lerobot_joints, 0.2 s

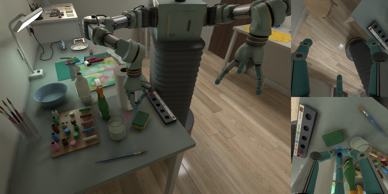R joints 97 44 -99 89 -118 103 -94, 547 -277 158, 1 -1 -100, 28 -96 1, 12, tips 0 -14 146, 13 7 146, -12 7 146. L joints 111 21 -103 70 -107 112 -79, 586 132 287, 0 0 -100, 0 -100 0, 142, tips 0 82 147, 71 -41 147, -71 -41 147. Torso joints 325. Base. Camera 1094 -262 648, -76 4 -64, 6 100 0
{"right_j1.pos": 96.7, "right_j2.pos": 44.0, "right_j3.pos": -99.3, "right_j4.pos": 89.5, "right_j5.pos": -117.9, "right_j6.pos": 102.8, "right_j7.pos": -93.7, "right_grip.pos": 8, "right_thumb_x.pos": 0.0, "right_thumb_y.pos": -13.7, "right_thumb_z.pos": 146.1, "right_index_x.pos": 12.7, "right_index_y.pos": 7.4, "right_index_z.pos": 145.9, "right_middle_x.pos": -11.8, "right_middle_y.pos": 6.5, "right_middle_z.pos": 146.3, "left_j1.pos": 110.6, "left_j2.pos": 20.7, "left_j3.pos": -102.6, "left_j4.pos": 70.1, "left_j5.pos": -107.0, "left_j6.pos": 112.2, "left_j7.pos": -78.9, "left_grip.pos": 100, "left_thumb_x.pos": 0.0, "left_thumb_y.pos": 82.0, "left_thumb_z.pos": 146.6, "left_index_x.pos": 71.1, "left_index_y.pos": -41.1, "left_index_z.pos": 146.5, "left_middle_x.pos": -71.1, "left_middle_y.pos": -41.0, "left_middle_z.pos": 146.5, "t1.pos": 325.0, "forward.pos": 0.0, "left.pos": 0.0, "turn_left.pos": 0.0}

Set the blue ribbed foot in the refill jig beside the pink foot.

{"right_j1.pos": 94.3, "right_j2.pos": 44.8, "right_j3.pos": -98.5, "right_j4.pos": 104.2, "right_j5.pos": -120.1, "right_j6.pos": 100.9, "right_j7.pos": -88.3, "right_grip.pos": 0, "right_thumb_x.pos": 0.0, "right_thumb_y.pos": -3.5, "right_thumb_z.pos": 140.9, "right_index_x.pos": -0.3, "right_index_y.pos": -0.1, "right_index_z.pos": 138.0, "right_middle_x.pos": 1.7, "right_middle_y.pos": -1.0, "right_middle_z.pos": 138.0, "left_j1.pos": 110.4, "left_j2.pos": 20.7, "left_j3.pos": -102.5, "left_j4.pos": 70.3, "left_j5.pos": -107.1, "left_j6.pos": 111.9, "left_j7.pos": -78.7, "left_grip.pos": 100, "left_thumb_x.pos": 0.0, "left_thumb_y.pos": 82.0, "left_thumb_z.pos": 146.6, "left_index_x.pos": 71.1, "left_index_y.pos": -41.1, "left_index_z.pos": 146.5, "left_middle_x.pos": -71.1, "left_middle_y.pos": -41.0, "left_middle_z.pos": 146.5, "t1.pos": 326.5, "forward.pos": 0.1, "left.pos": 0.1, "turn_left.pos": 0.0}
